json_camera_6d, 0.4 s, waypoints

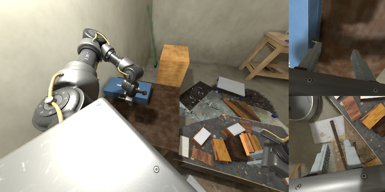R 445 264 394, 0 65 76, 69 -55 47, 29. L -90 33 713, -6 43 90, -26 86 -43, 59. Head 44 50. Camera 765, 0 -64 -77
{"right": {"position": [0.445, 0.264, 0.394], "rotation": [-0.723, -0.524, 0.451, 0.691, -0.552, 0.466], "gripper": 0.029}, "left": {"position": [-0.090, 0.033, 0.713], "rotation": [0.964, 0.261, -0.056, -0.259, 0.865, -0.430], "gripper": 0.059}, "head": [0.767, 0.872]}

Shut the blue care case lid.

{"done": true}
